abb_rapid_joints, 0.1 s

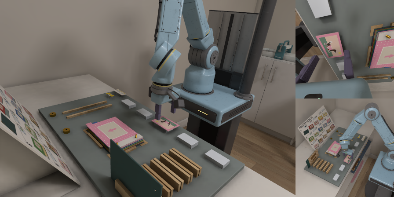R joints -3 33 20 122 -32 33 119, 463 137 76, 0 0 -100, 100 5 0, 70. Torso joints 503. Base. Camera 902 558 410, -61 -67 -41, -76 65 6
MoveAbsJ [-3.1,33.2,20.2,121.6,-31.8,33.3,119.3], vmax, fine, tool0;
g_MoveTo 69.9;
Set_torso [503.2];
Set_base [0.0,0.0,0.0];

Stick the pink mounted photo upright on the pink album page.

MoveAbsJ [-4.3,33.7,18.8,122.4,-31.3,32.0,122.1], vmax, fine, tool0;
